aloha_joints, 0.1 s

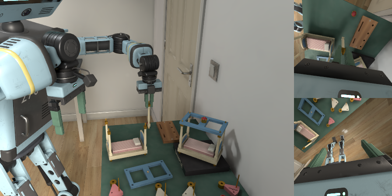R joints 114 49 -80 121 -73 102 -105, 362 -203 1160, 0 -1 -100, 0 -100 1, 110. L joints 101 48 -95 99 -92 85 -9, 481 257 996, 0 0 -100, 88 48 1, 12. Torso joints 498. Base. Camera 707 -703 1496, -22 88 -43, 97 24 1
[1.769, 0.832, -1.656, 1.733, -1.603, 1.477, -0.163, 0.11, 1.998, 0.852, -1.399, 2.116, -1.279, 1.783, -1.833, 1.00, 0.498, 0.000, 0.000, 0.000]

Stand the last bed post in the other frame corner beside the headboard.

[1.769, 0.784, -1.676, 1.823, -1.606, 1.459, 0.010, 0.06, 1.993, 0.851, -1.402, 2.115, -1.282, 1.780, -1.835, 1.00, 0.499, 0.000, 0.000, 0.000]
